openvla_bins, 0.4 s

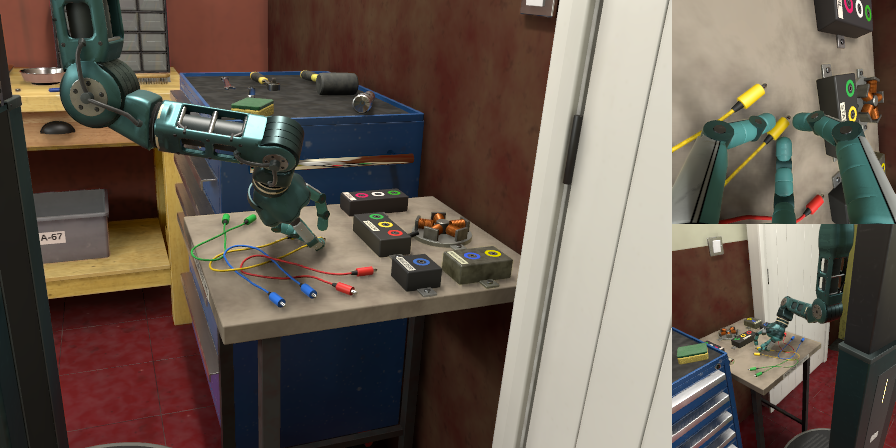R -38 17 1128, 46 53 72, 88 -16 -45, 23, tips 0 -19 153, 17 10 152, -17 10 152. Base. Camera 1246, 3 -93 -36

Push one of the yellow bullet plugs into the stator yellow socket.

128 130 129 128 128 128 26 128 131 127 125 126 127 131 126 127 128 128 128
